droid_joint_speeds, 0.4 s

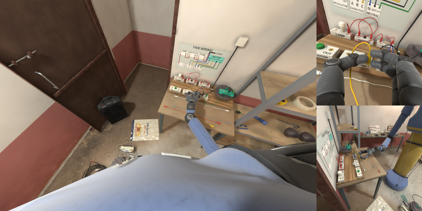R joints -4 21 -17 100 37 -30 96, 786 -422 889, 86 -38 -33, -34 -92 18, 3, tips 0 -14 159, 15 11 160, -15 13 161. Torso joints 933. Base. Camera 123 -11 1735, 53 -4 -84, -8 -100 0

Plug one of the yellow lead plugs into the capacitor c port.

[0.14, 0.13, -0.14, -0.45, -0.05, 0.72, 0.62, 1.00, 0.000, 0.000, 0.000, 0.000, 0.000, 0.000, 0.000, 0.000, 0.000, -0.001, 0.000, 0.000, 0.000]
